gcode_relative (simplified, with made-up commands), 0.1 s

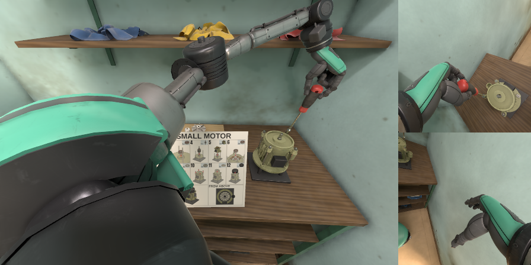R 260 -376 481, 0 0 -100, 99 14 0, 96, tips 15 -12 123, 21 106 124, 4 106 125, -13 107 122, -28 104 102. L 618 240 385, 2 9 -100, -49 87 7, 14, tips 15 -27 124, 16 -67 125, 7 -45 63, -10 -43 56, -22 -42 51. Base. Head 57 39. Camera 50 71 587, 42 65 -63, 84 -55 -1

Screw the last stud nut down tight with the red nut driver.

T2 G91 G1 X0.1 Y-0.4 Z3.0 A-0.3 B-0.2 C3.3 S0.0
